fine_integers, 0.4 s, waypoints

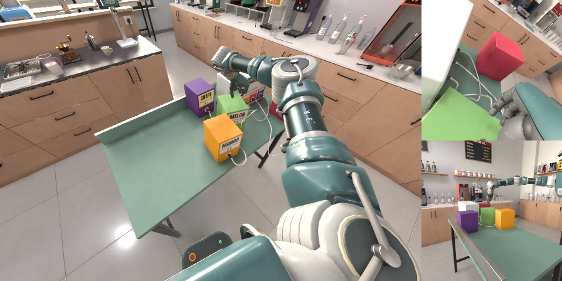R 663 -425 241, 0 0 -100, -12 -99 0, 23, tips 15 20 124, 15 74 126, 6 43 74, -10 40 66, -22 39 59. Base. Camera 124 -35 691, 55 -24 -80, -40 -92 0
66264,-42494,24051,-31322,1903,-21,2347,1453,2021,12447,1478,7418,12574,613,4318,7383,-992,3989,6585,-2154,3895,5920,0,0,0

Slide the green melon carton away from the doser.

65798,-42755,24299,-31314,1930,-82,2339,1420,1987,12450,1430,7408,12518,604,4335,7412,-996,3981,6585,-2109,3889,5843,1506,220,191
